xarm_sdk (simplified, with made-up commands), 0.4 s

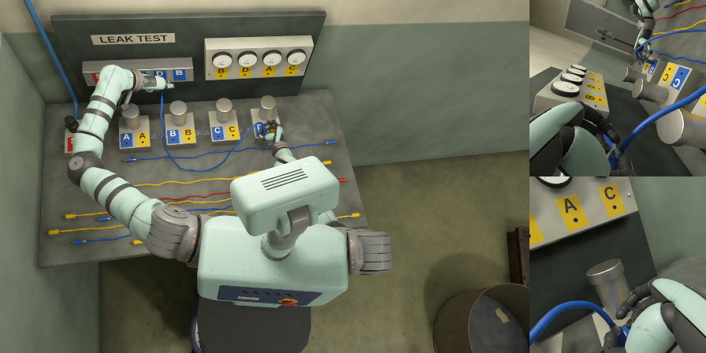R 554 8 76, 49 77 -41, 85 -53 0, 9, tips 14 24 90, 15 55 91, 5 36 63. L 577 356 203, 44 -10 -90, -21 96 -21, 9, tips 15 -24 91, 15 -55 92, 5 -35 64. Base. Camera -228 137 1340, 42 -11 -90, 5 -99 14
right.set_servo_cartesian([553.8, 8.3, 76.0, 179.6, -65.9, 58.1])
right.set_gripper_position(100)
right.move_thumb(14.5, 23.7, 90.2)
right.move_index(15.0, 55.2, 91.3)
right.move_middle(5.2, 36.4, 62.7)
left.set_servo_cartesian([576.7, 355.8, 203.4, -167.1, 23.3, -162.4])
left.set_gripper_position(91)
left.move_thumb(14.7, -23.8, 90.6)
left.move_index(14.8, -55.0, 91.9)
left.move_middle(4.7, -35.1, 64.4)
base.move(0.0, 0.0, 0.0)

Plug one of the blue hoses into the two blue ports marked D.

right.set_servo_cartesian([556.8, 8.9, 75.3, 179.7, -65.8, 58.6])
right.set_gripper_position(21)
right.move_thumb(14.5, 28.7, 90.2)
right.move_index(15.0, 49.4, 91.3)
right.move_middle(5.2, 36.4, 62.9)
left.set_servo_cartesian([578.3, 354.0, 202.3, -167.5, 23.5, -162.5])
left.set_gripper_position(16)
left.move_thumb(14.7, -28.8, 90.6)
left.move_index(15.7, -48.2, 92.0)
left.move_middle(4.7, -37.1, 62.4)
base.move(0.0, 0.1, 0.0)
